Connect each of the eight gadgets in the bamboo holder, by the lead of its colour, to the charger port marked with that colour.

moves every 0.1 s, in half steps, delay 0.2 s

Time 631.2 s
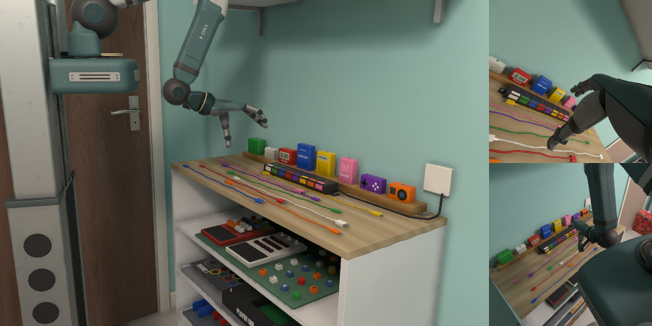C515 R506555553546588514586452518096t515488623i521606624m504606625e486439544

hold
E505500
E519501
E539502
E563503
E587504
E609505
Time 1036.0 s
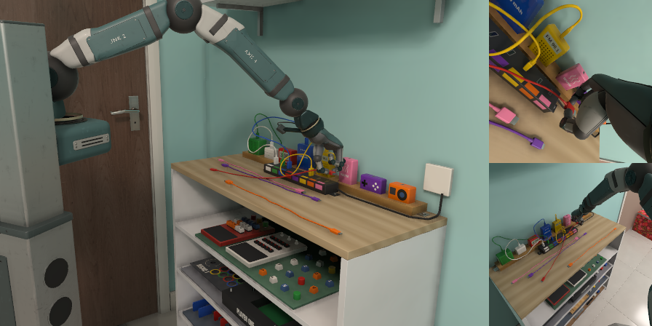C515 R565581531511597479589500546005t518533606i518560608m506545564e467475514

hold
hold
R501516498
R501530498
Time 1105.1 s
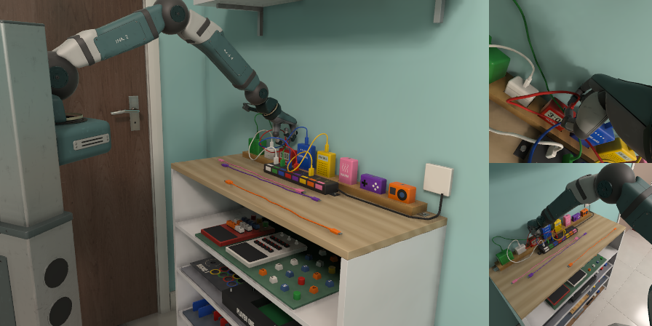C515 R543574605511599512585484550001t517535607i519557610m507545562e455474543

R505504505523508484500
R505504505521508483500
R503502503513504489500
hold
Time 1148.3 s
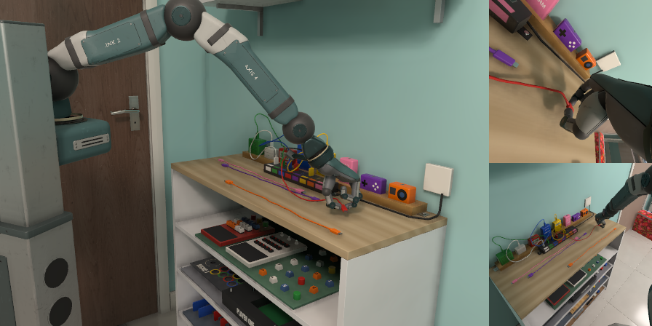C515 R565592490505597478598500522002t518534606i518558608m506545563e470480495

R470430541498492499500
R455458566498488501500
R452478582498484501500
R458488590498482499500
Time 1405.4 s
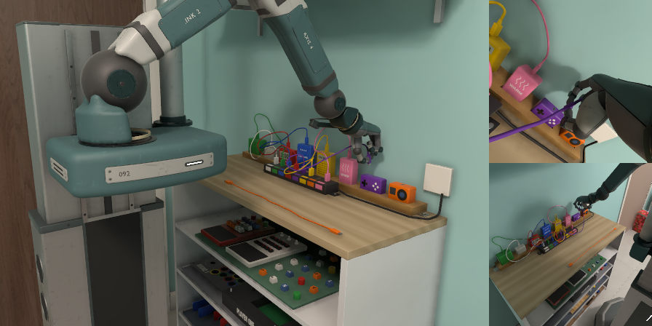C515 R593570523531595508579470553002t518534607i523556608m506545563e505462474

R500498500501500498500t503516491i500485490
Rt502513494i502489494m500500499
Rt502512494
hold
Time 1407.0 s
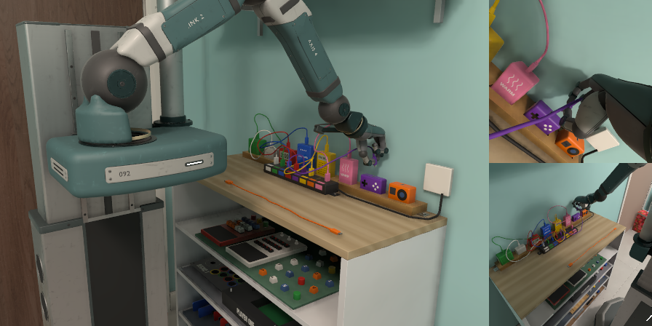C515 R595571524533594509578467553002t519534607i522557608m506545563e506464474

R501518503506504502500t502507496
R501516503507504500500i501494497
R502514501507504500500t501507497i501495497
R502510501
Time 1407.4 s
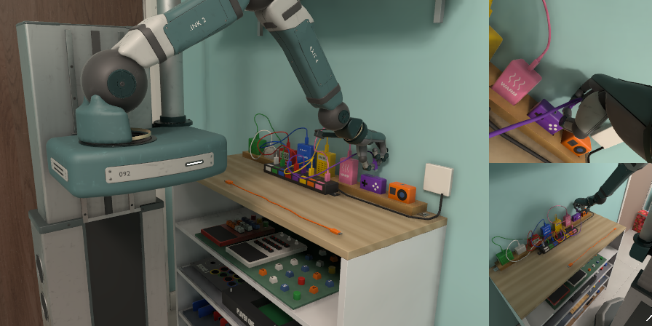C515 R595575525533594512580465549002t520534607i519557608m506545563e508467475

R500504500502502501500t500506497
hold
hold
hold
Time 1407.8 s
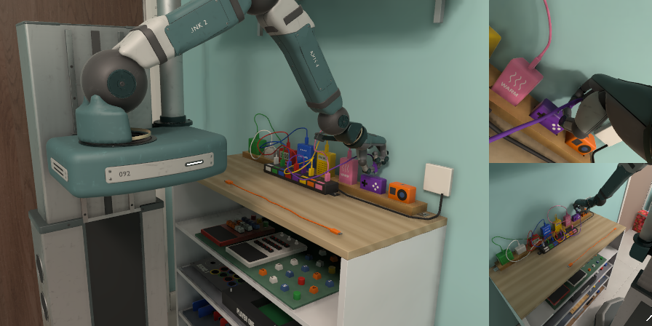C515 R595576525532594514581465547002t520534607i518557608m506545563e508468475

Rt499506498i501495498
hold
hold
R500502500497498501500
R500506500496498500500
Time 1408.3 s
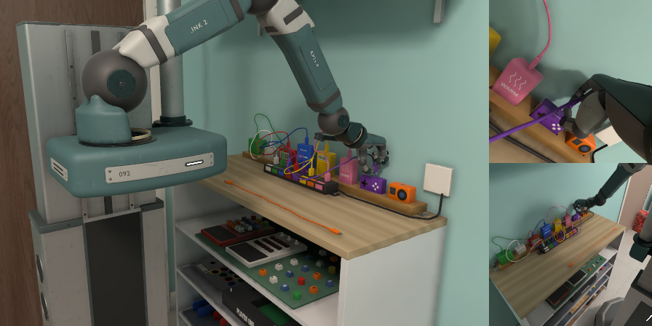C515 R595576525532594514581465547002t519534607i519557608m506545563e508468475

R500508500
hold
R500504500
R500504500
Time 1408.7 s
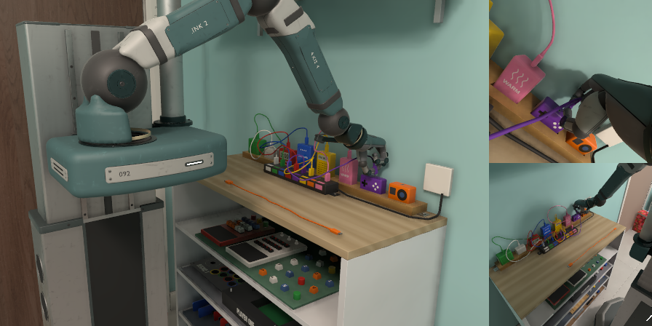C515 R595578525532594512581466548002t519534607i519557608m506545563e509469475

hold
Rt500506497i501494497
Rt500507496i501493496
Rt501508496i502492496
Rt500507496i501493496
Rt501508496i502492496
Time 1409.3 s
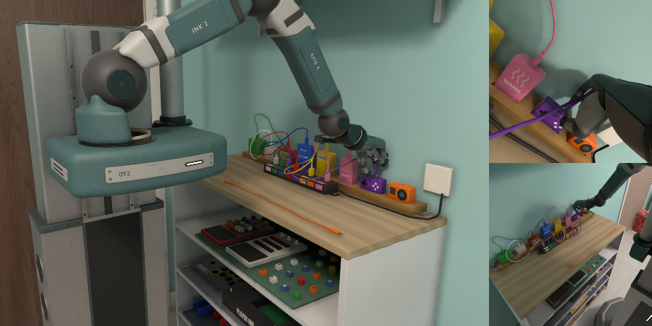C515 R595578525533594512580466548002t519534607i519557608m506545563e509469476

Rt500510495i501491495
Rt500506497i501494497
Rt500507496i501493496
Rt500506497i501495497
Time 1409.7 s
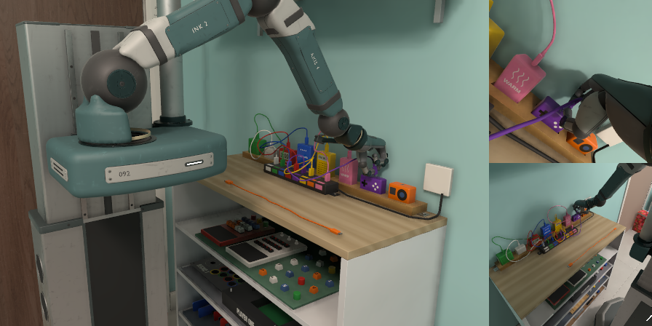C515 R595578525533594512581466548002t519534607i518557608m506545563e509469476

Rt500507497i501494497
R500500500t500505498i501495498
R500496500
hold
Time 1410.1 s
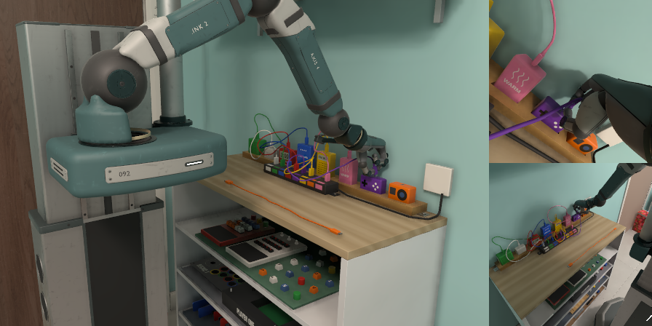C515 R595578525532594512581466548002t519534607i518557608m506545563e509469476

R500494500i501495497
R498496503
R497498505500498500500
R496500507
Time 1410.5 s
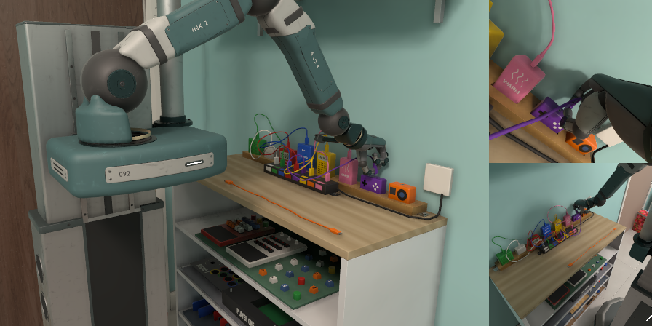C515 R595577525532594512581466548002t518534607i519557608m506545563e508468475

R497500505
hold
hold
hold
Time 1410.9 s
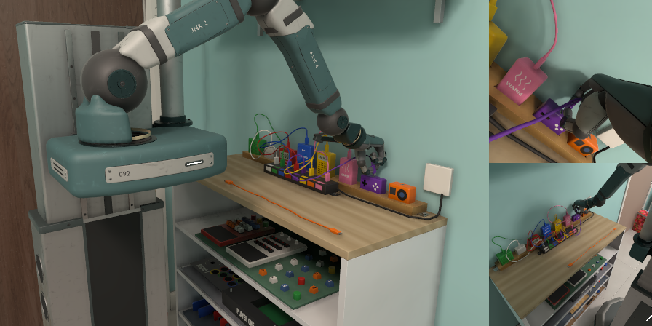C515 R595577526532594513580466549002t518534607i519557608m506545563e508468476

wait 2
R499498502
R498500503
hold
R499500502
hold
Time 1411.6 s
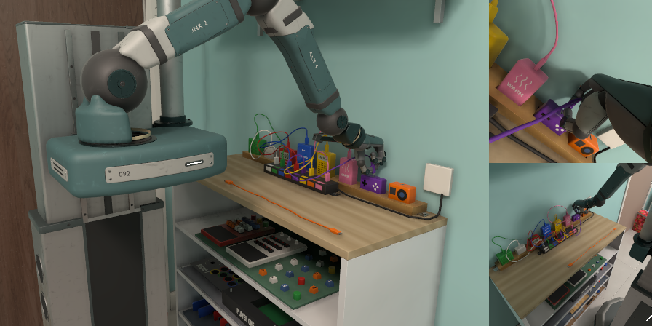C515 R594577527532594513580466549002t518534607i519557608m506545563e508468476

R500502500
R500504500
R500504500
R500504500
R500504500
hold
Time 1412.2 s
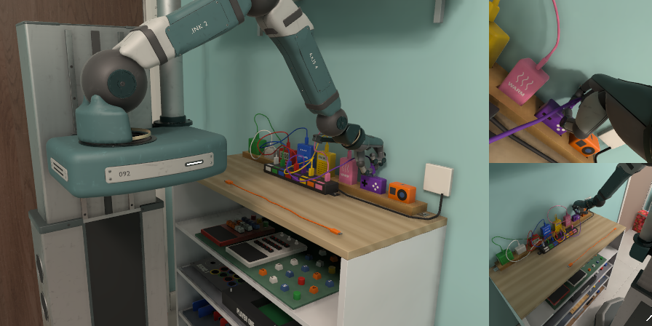C515 R594578527532594513580466549002t518534607i519557608m506545563e508469476

hold
hold
hold
hold
hold
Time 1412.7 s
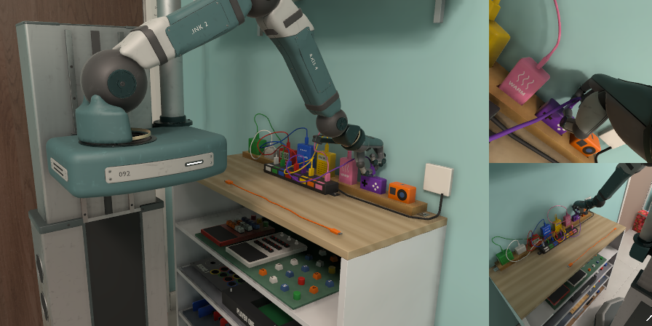C515 R594578527532594513580466549002t518534607i519557608m506545563e508469476

hold
R498500499500500504500
R499502497497502508500
R500502496497500508500
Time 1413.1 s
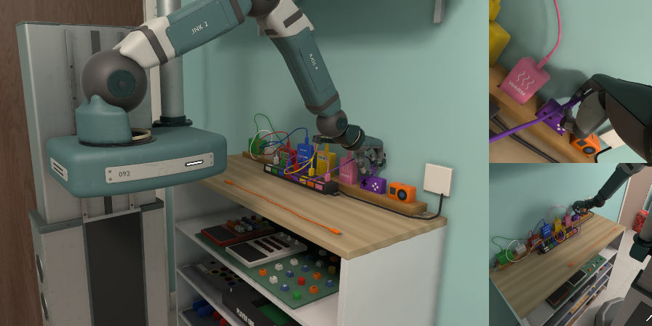C515 R594578527532594513580466549002t518534607i519557608m506545563e508469476

R499502494496500507500t499506497i501494497
R499502497496500509500i501495497
R499502497496502509500t500507497i501494497
R499502497496502509500t500508496i501493496
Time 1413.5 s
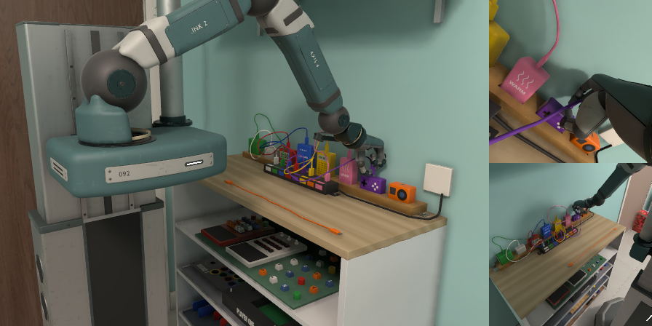C515 R594578526527596510582471549002t518534607i518557608m506545563e508468476

R500502496496502509500t501509496i502491496
R500502496495502511500t501510495i502490495
R499502497495500511500t501511494i502489494
hold
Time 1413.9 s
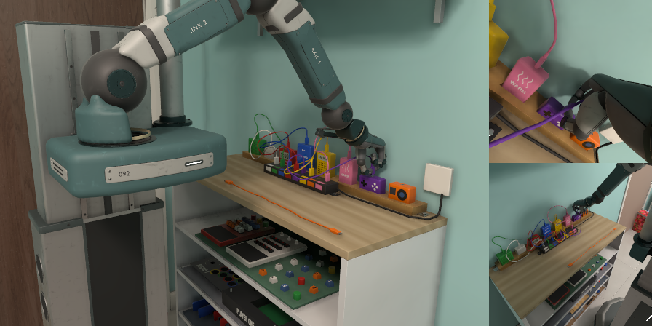C515 R594578525521597508584478549002t518534606i519557608m506545563e508468476

hold
R499502497499500502500
hold
hold
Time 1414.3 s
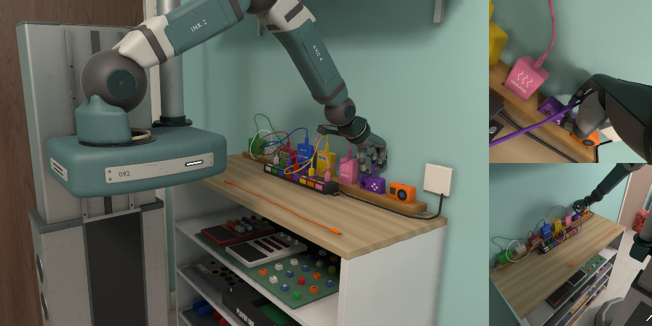C515 R593578525518598506585482549002t518534606i518557608m506545563e508468476

R500502500
hold
hold
hold
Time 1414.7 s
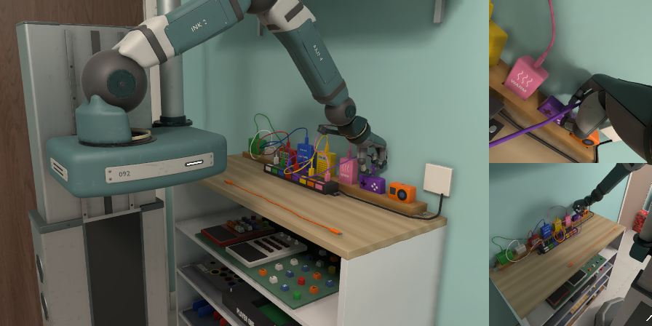C515 R593578525517598506585482549002t518534606i518557608m506545563e508468476

R500504500498498499500
R499504502495494497500
R499504502493492496500
R499504502495494497500
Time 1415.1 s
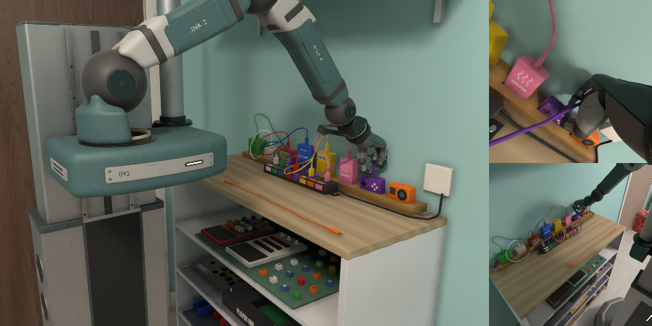C515 R593578525518598505584482551002t518534606i518557608m506545563e508468476

R499504502496496500500
hold
hold
R500506500500500500500
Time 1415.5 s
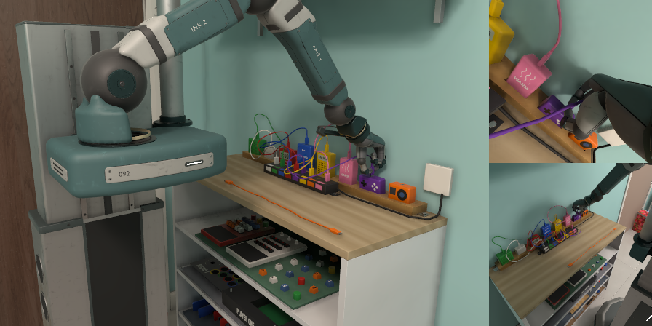C515 R593578525519598503582482554002t518534606i518557608m506545563e508468476

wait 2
Rt502518490i504483489m500500501
Rt503525483i506477482
Rt503526482i506476481
Rm500500499
R500508500
R500510500
R500512500
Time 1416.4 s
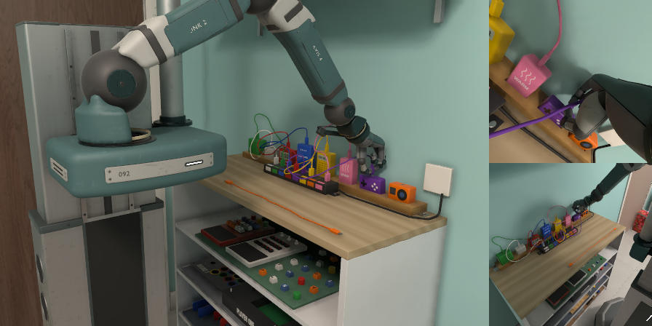C515 R593578525520598503582482554002t518535606i518557608m506545563e508468476

R500514500
hold
hold
hold
hold
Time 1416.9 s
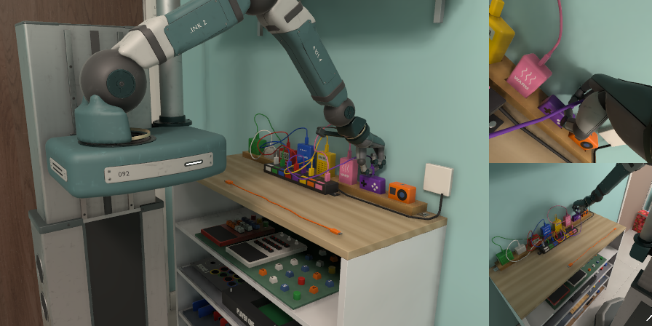C515 R593579525520598503582481554001t518535606i518558608m507545563e508468476

hold
R500514500
R500516500
hold
R498518499
R498520499
hold
R498520499
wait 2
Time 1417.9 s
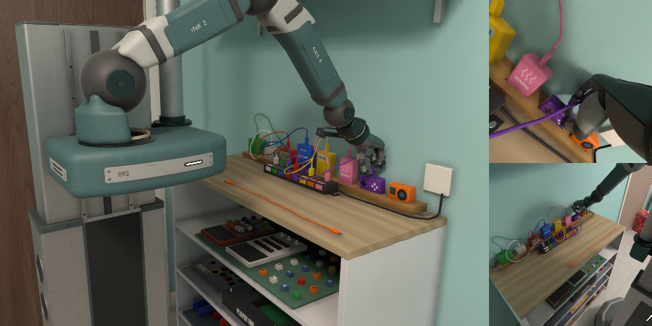C515 R593579525521598504582481554001t518535606i518558608m507545563e508468476

hold
hold
hold
hold
R499516497
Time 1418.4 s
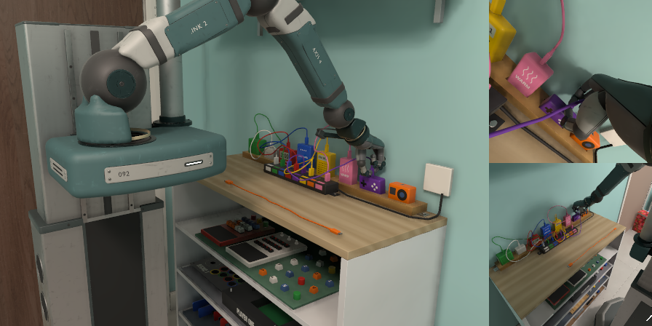C515 R593580525520598503582481554001t518535606i518558608m507545563e508469476

R499518497
R499520497
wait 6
R500516500
R500510500
R500504500
R500500500
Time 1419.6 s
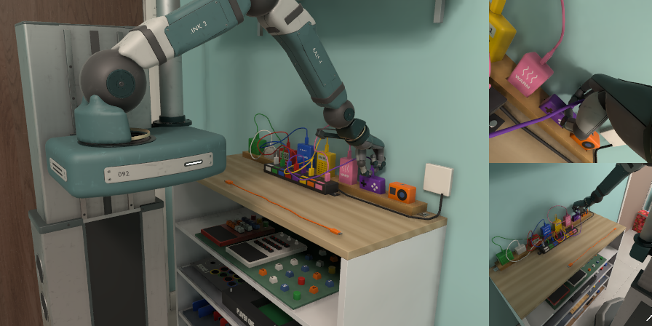C515 R593580525520598503582481554001t518535606i518558608m507545563e508469476

hold
R500500500
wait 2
R498500499t502514492i503486492
Rt500500499i500499500
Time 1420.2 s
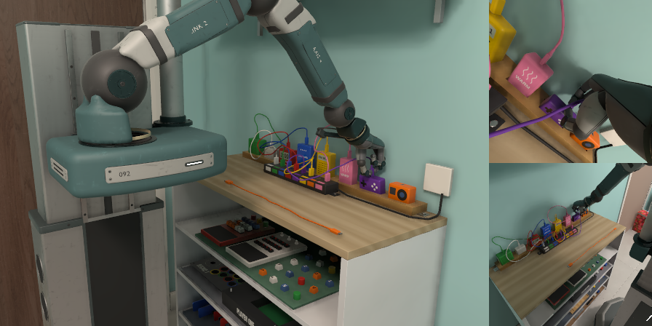C515 R593579525519598503582482554001t518535607i518557608m507545563e508468476

Rt500498500i500502500
Rt500496501i500504500
Rt500497500
Rt500499500
hold
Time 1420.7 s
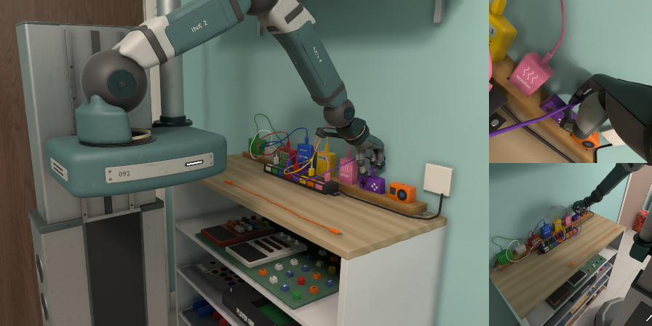C515 R593580525519598503582482554006t518532607i518560608m507545563e508468476

R502498501
R502496501i499502500
R502490501
R502480501
R503474499
R504474498
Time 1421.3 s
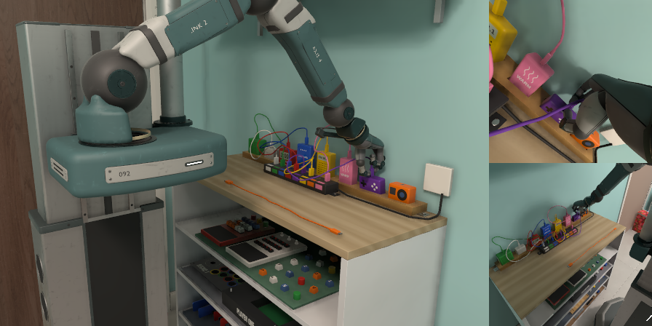C515 R592579525519598503582482554006t518532607i518561608m507545563e507467476

R506478490498500499500
R510478480498502499500
R508480469498502499500
R501482465496502500500
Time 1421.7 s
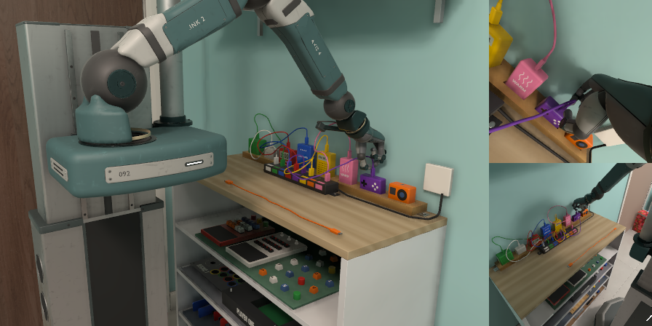C515 R593574524520598502582482554006t518532607i518561608m507545563e506464474

R489476462m500499504
R478474464498502499500m500499506
R482482476i500499500m500500507
Rm500500506
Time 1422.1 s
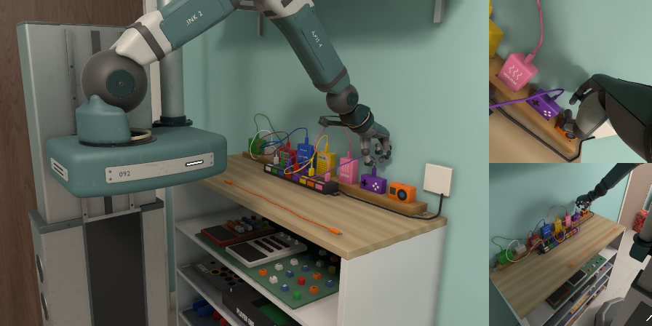C515 R592569516521598500583483553006t518532607i518562608m507544564e503458470

Rm500500506
Rm500499504
Rm500500502
Rm500500501
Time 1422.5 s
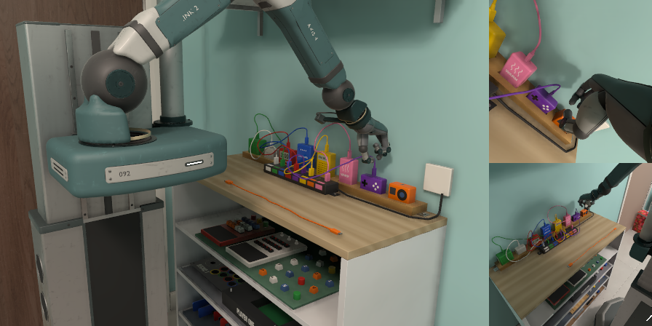C515 R591568514521598500583482553006t518532607i518561608m507544572e503457469

hold
hold
R479498463496502502500t500498500i500502500
R459498424491504503500
R450500408491504503500
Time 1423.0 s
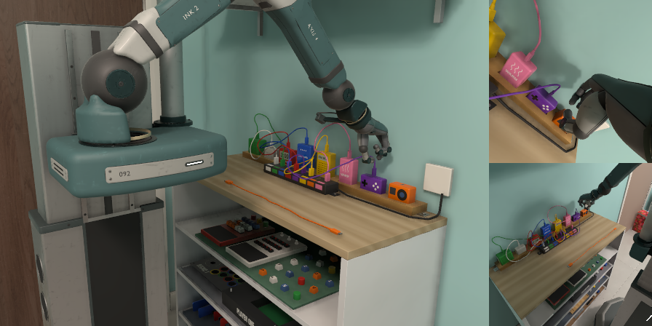C515 R590568514521598499583483553005t518532607i518561608m507544574e502456468

R449504413491504503500
R452512419491504503500
R453518425492504505500
R453524432492504505500
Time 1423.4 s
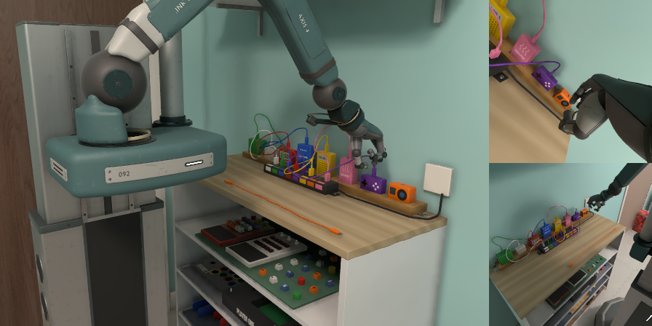C515 R580568495518598492585488552008t518530607i518563608m507544574e497449461

R455530437492504505500
R457532441492504505500
R456532443492504505500
R455534445
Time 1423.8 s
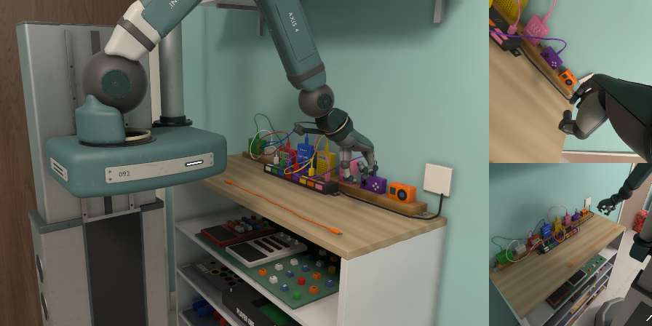C515 R570574481515598487587493550008t518530607i518563608m507544574e496447457

R455534445493504503500
R455534445494504506500
R460530448494504506500
R476518468
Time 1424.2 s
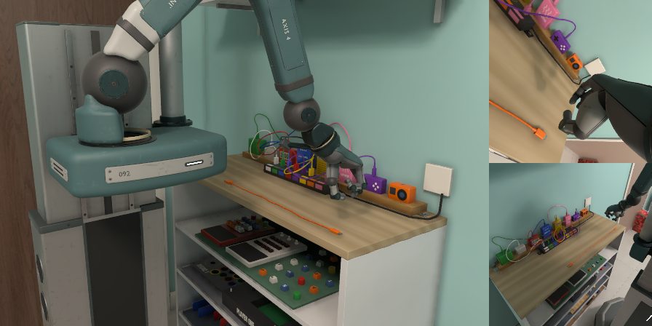C515 R560581469513598482588497548008t518530607i518563608m507544574e498448454

R491508487
hold
hold
hold
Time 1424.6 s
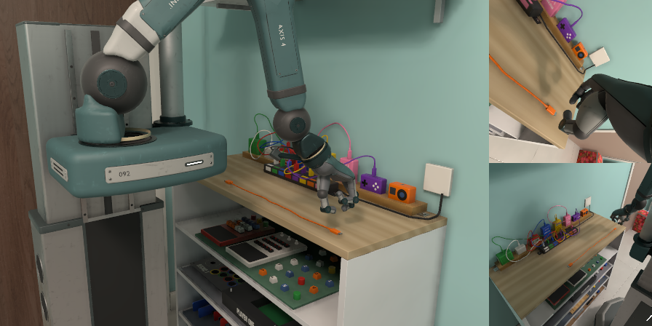C515 R555585464511597480589500546008t518530607i518563608m507544574e499449452

hold
R498520503
R496542507500498500500
R495548508
R496540507500498500500
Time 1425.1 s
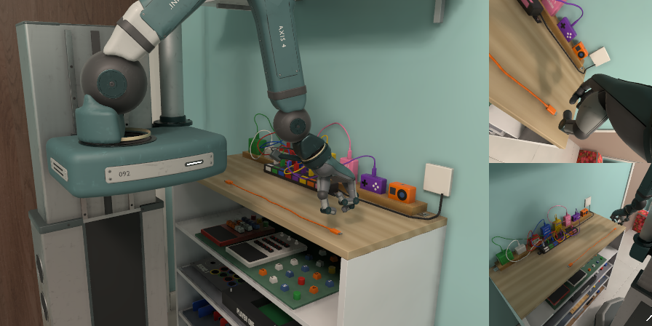C515 R555587464510597480588500547008t518530607i518563608m507544574e503452453

R497526505
R499518502
R500514500
R500510500
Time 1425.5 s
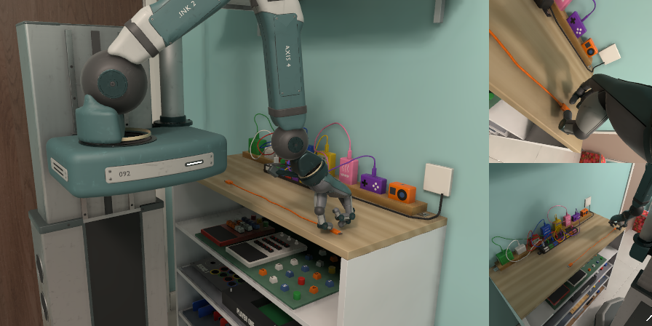C515 R554595465511597480588500548008t518530607i518563608m507544574e507457455

R500506500
hold
hold
Rt500505500i500495500
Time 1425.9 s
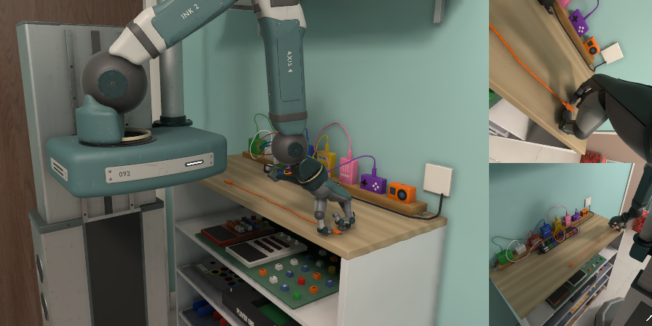C515 R554597465511597480588500548008t518530607i518563608m507544574e508458455

hold
hold
Ri501495500
Rt500499499i500499499
Rt501502498i501496498m500500498
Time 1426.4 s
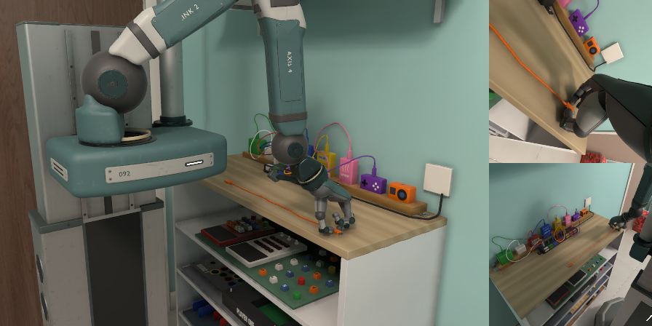C515 R554597465511597480588500548002t518534607i518559608m507544574e508458455

Rt501505496i501495496m500500497
Rm500500497
Rt500506497i501494497m500500497
Rt500505498i501495498m500500497
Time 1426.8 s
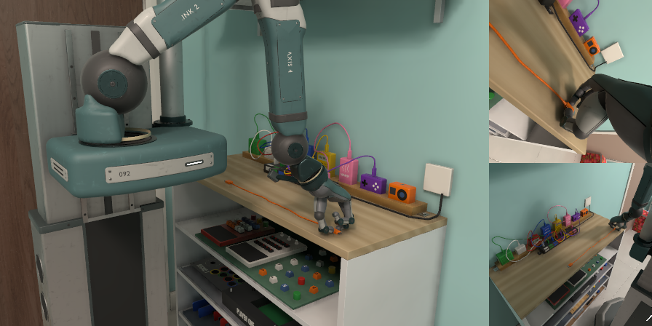C515 R554597465511597480588500548002t518534605i519558607m507544571e508458455

Rt499503499i500497499m500500497
Rt499502500i500497500m500500497
Rm500500497
Rm500500497
